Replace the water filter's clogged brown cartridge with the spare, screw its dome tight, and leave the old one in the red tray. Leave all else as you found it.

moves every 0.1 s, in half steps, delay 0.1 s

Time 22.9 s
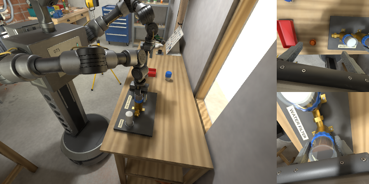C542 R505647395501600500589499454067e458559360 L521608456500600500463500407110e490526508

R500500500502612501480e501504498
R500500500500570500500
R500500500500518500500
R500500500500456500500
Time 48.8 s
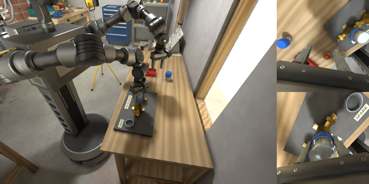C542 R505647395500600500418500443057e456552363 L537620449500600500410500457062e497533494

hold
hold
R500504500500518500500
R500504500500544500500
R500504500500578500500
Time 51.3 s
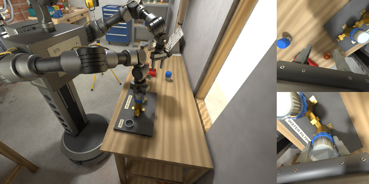C542 R505647395500600500571500429057e458560361 L537620449500600500410500457062e497533494

R500504500501616498510e500504494
R500504500501574498500
hold
hold
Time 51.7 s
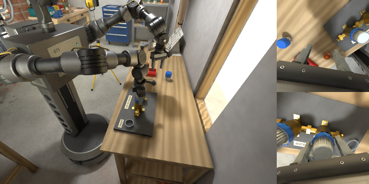C542 R505648395500600500523500403067e458561360 L537620449500600500410500457062e497533494

R498498499500500500500
hold
hold
hold
R500500500500450500500
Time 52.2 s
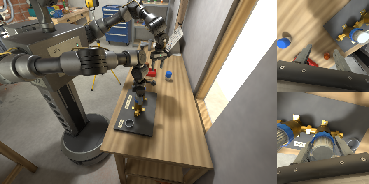C542 R505647395500600500523500403067e458561360 L537620449500600500410500457062e497533494

R500500500500400500500
R500498500498380499500e495468513
R500498500498378499500
R500496500500380500500
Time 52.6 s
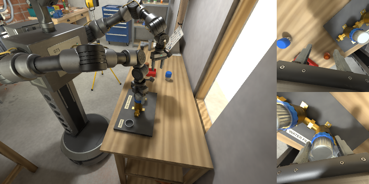C542 R505647395500600500579499439067e457555362 L537620449500600500410500457062e497533494

R498498499500378500500e496482505
R500498500500378500500e497492501
R500500500500376500500e499498502
R500500500500378500500e500500500
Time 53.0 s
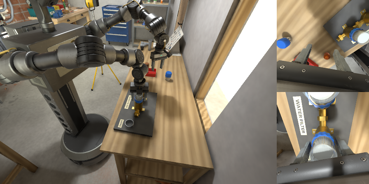C542 R505647395500600500597500523067e456553363 L537620449500600500410500457062e497533494

R500500500500378500500e501504498
R500500500500378500500e501504498
R500500500500378500500e499500497
R500498500501378498500e500496500
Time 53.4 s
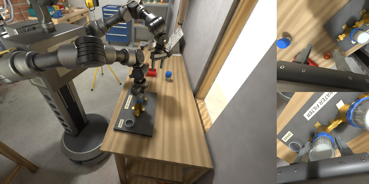C542 R505647395500600500542500591067e456553363 L537620449500600500410500457062e497533494

R500498500501378498500e499496497
R500500500500376500500e499498502
R498500499498378499500e501502503
R500500500498376499500e500502500
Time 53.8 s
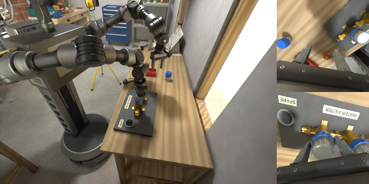C542 R505647395500600500455500590067e456553363 L537620449500600500410500457062e497533494

R500500500500378500500e500500500
R500500500500378500500e500500500
R498500499500378500500e501502498
R498500499500378500500e501502498
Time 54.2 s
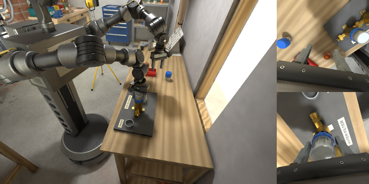C542 R505647395500600500405501532067e456553363 L537620449500600500410500457062e497533494

R500500500500386500479
R500500500500428500500
R500500500500482500500e501502498
R500500500500548500500
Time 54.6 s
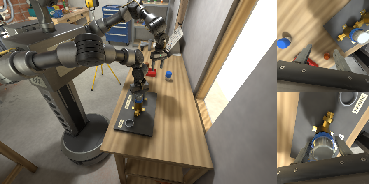C542 R505647395500600500409500458057e456552363 L537620449500600500410500457062e497533494

R500500500500596500500
R500500500500620500500
R500500500500622500500
R500500500500622500500
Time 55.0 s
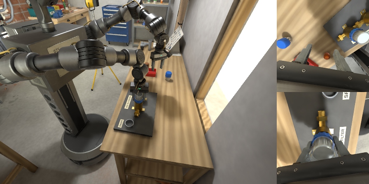C542 R505647395500600500403500524057e457558361 L537620449500600500410500457062e497533494

R500500500500624500500e502518494
R500500500500622500500e499502497
R500500500500622500500e499500497
R500500500500620500500e499498497
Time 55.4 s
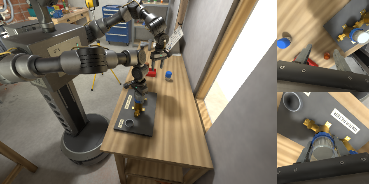C542 R505647395500600500458500591057e458560361 L537620449500600500410500457062e497533494

R500500500501622498500e500500496
R500500500501622498500e500500496
R500500500501622498500e499496497
R500500500501624498500e500500496
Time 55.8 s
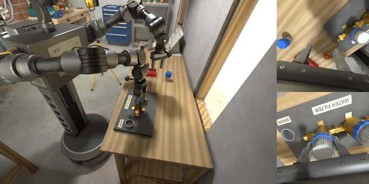C542 R505647395500600500545500589057e458560361 L537620449500600500410500457062e497533494

R501500498501622498500e500500496
R501500498501622498500e500500496
R501500498501622498500e500500496
R501500498501622498500e500498496
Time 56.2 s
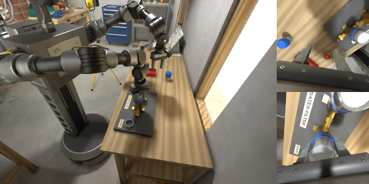C542 R505647395500600500598500521057e458560361 L537620449500600500410500457062e497533494

R501500498501622498500e500504494
R501500498501622498500e500504494
R501500498501622498500e501500498
R500500500500622500500e499498497
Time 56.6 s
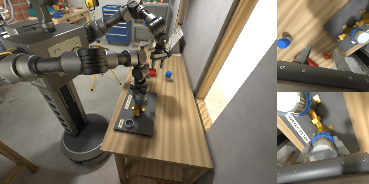C542 R505647395500600500577500436057e458560360 L537620449500600500410500457062e497533494

R500500500500612500510e499498497
R498498499500574500500
hold
hold
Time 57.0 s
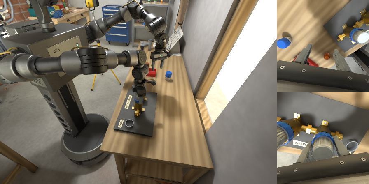C542 R505647395500600500523500403064e458560360 L537620449500600500410500457062e497533494

R500500500
hold
hold
hold
R500500500500450500500
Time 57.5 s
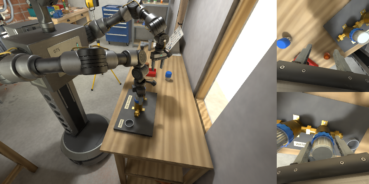C542 R505647395500600500523500403067e458560360 L537620449500600500410500457062e497533494

R498500499500400500500
R498498499499380497500e494466508
R499498502501378498500
R500498500500378500500
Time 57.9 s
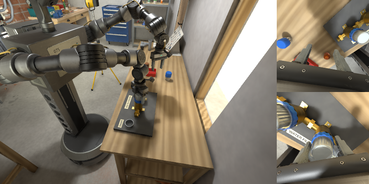C542 R505647395501600500579499439067e457555362 L537620449500600500410500457062e497533494

R500500500500378500500e498490506
R500500500500380500500e500500500
R500500500500380500500e500500500
R500500500498378499500e498498499
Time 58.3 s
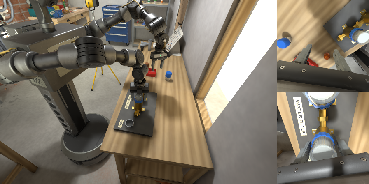C542 R505647395500600500597500524067e456553363 L537620449500600500410500457062e497533494

R500500500499378497500e500500500
R500498500500378500500e500500500
R500498500500378500500e500500500
R498500499500378500500e501502498
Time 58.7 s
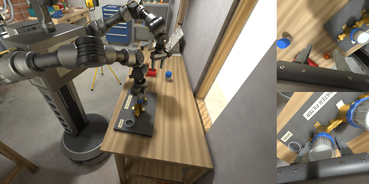C542 R505647395500600500542500591067e456553363 L537620449500600500410500457062e497533494

R500500500500378500500e500500500
R500500500500378500500e500500500
R500500500500378500500e499498502
R500500500500378500500e498498499
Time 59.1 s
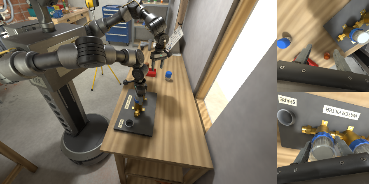C542 R505647395500600500455500590067e456553363 L537620449500600500410500457062e497533494

R500500500501378498500e499496497
R498500499500376500500e499498497
R499498497498378499500e501502498
R500500500500380500500e500502500
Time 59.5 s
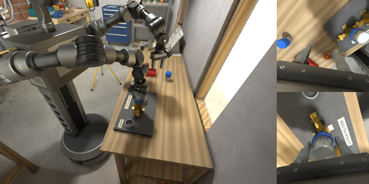C542 R505647395500600500402500521067e456553363 L537620449500600500410500457062e497533494

R500500500500386500480
R500500500500428500500e498492504
R497500501500482500500
R500500500500546500500
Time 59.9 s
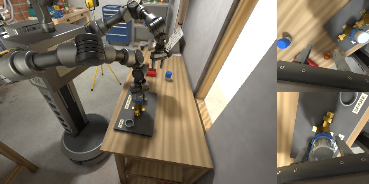C542 R505647395500600500409500458060e456552363 L537620449500600500410500457062e497533494

R500500500500596500500
R500500500500620500500
R500500500500624500500
R500500500500624500500
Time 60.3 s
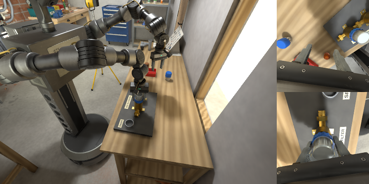C542 R505647395500600500403500524058e457558361 L537620449500600500410500457062e497533494

R500500500502622501500e503520493
R500500500502620501500e501504498
R500500500502622501500
R500500500502622501500e500502496
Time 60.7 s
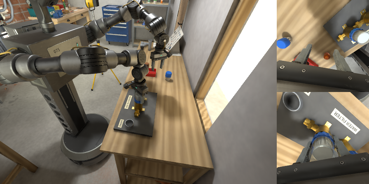C542 R505647395500600500458501591058e458561360 L537620449500600500410500457062e497533494

R500500500503622499500e500498496
R500500500501620498500e500500496
R500500500501622498500e500500496
R500500500503622499500e501500498
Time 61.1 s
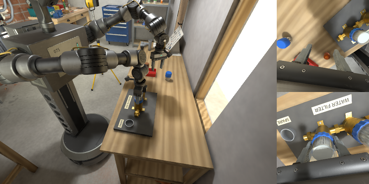C542 R505648395500600500544500590058e458560361 L537620449500600500410500457062e497533494

R500500500503624499500e500498496
R500500500501624498500e500500496
R500500500501622498500e500500496
R500500500501624498500e500500496
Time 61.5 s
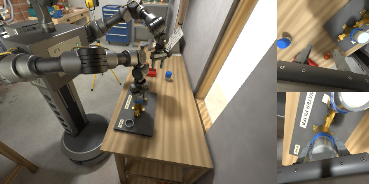C542 R505648395500600500598500521058e458560361 L537620449500600500410500457062e497533494

R500500500501622498500e500500496
R500500500501622498500e500500496
R500500500501622498500e500498496
R500500500501622498500e500498496
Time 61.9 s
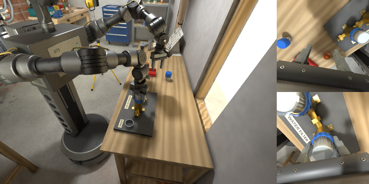C542 R505648395500600500584500446058e458561360 L537620449500600500410500457062e497533494

R500500500500616500510
R500500500500574500509e501508498
hold
hold
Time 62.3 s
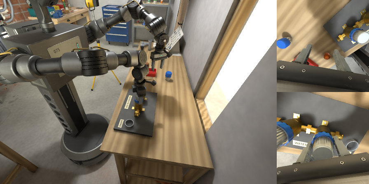C542 R505648395500600500523500403068e458561360 L537620449500600500410500457062e497533494

R498500499500500500500
hold
hold
R500500500
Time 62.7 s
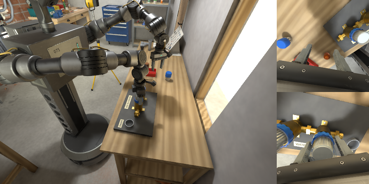C542 R505648395500600500523500403067e458561360 L537620449500600500410500457062e497533494

hold
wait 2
R500500500500452500500
R500500500500404500500
R500498500501384498500e494464508
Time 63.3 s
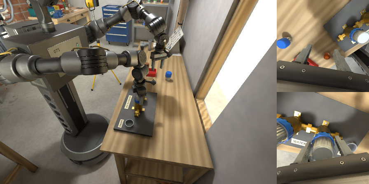C542 R505648395500600500553500415067e458560361 L537620449500600500410500457062e497533494

R500498500501382498500
R498498499498380499500
R498500499500382500500e497486507
R500500500500384500500e499498497
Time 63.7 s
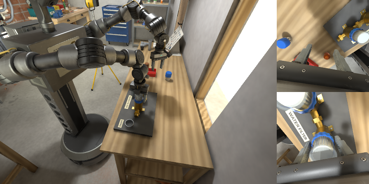C542 R505648395500600500599500486067e456554363 L537620449500600500410500457062e497533494

R500498500500382500500e501502498
R500498500500382500500e499498502
R500500500500380500500e499498502
R500500500501384498500e500498500
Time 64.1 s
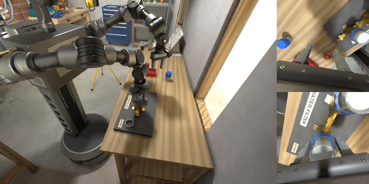C542 R505648395500600500575500566067e456554363 L537620449500600500410500457062e497533494

R500500500501382498500e500496500
R500500500498382499500e500502500
R500498500498380499500e500502500
R500500500500382500500e501504498
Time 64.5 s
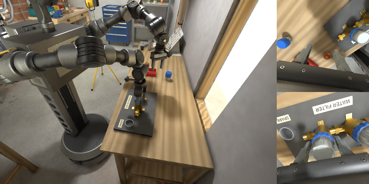C542 R505648395500600500498500600067e456554363 L537620449500600500410500457062e497533494

R500500500500382500500e501502498
R498500499500382500500e501502498
R498500499500382500500e499496502
R500500500500380500500e498494504
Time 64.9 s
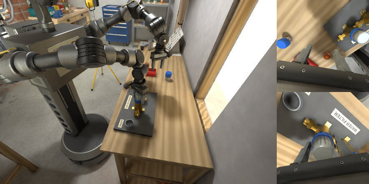C542 R505648395500600500423500564067e456554363 L537620449500600500410500457062e497533494

R500498500500388500480e500500500
R500498500500432500500
R500500500500484500500
R500500500500542500500
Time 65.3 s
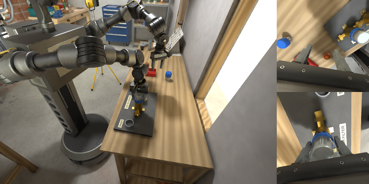C542 R505648395500600500402500517058e456553363 L537620449500600500410500457062e497533494

R500500500500586500500
R500500500500604500500
R500500500500608500500
R500500500500608500500
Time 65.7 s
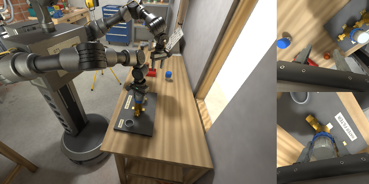C542 R505648395500600500435500576058e457558361 L537620449500600500410500457062e497533494

R500500500500610500500e502516494
R500500500500610500500e500502500
R500500500500608500500
R500500500500608500500e500504496
